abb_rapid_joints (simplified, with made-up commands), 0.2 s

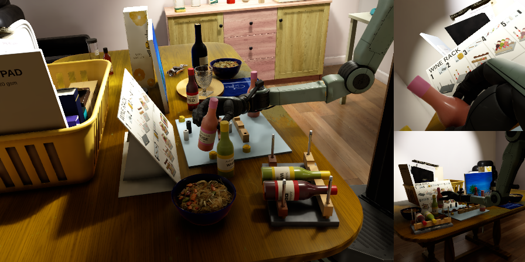R joints 27 14 73 95 -35 -23, 749 -141 151, 72 67 -18, 70 -68 23, 45, tips 19 24 149, 30 88 150, 8 89 149, -13 52 68. Torso joints 624. Base. Camera 1233 747 666, -39 -79 -47, -88 47 -6
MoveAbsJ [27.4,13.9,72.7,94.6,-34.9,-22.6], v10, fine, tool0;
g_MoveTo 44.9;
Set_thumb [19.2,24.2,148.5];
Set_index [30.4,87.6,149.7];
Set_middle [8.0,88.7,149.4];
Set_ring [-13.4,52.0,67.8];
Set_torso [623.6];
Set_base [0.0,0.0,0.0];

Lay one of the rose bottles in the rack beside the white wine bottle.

MoveAbsJ [28.7,11.3,77.9,93.6,-40.8,-28.5], v200, fine, tool0;
g_MoveTo 30.0;
Set_thumb [23.0,59.3,138.3];
Set_index [29.0,69.8,145.4];
Set_middle [7.0,71.5,144.1];
Set_ring [-13.4,52.3,67.7];
Set_base [-0.1,0.0,0.0];
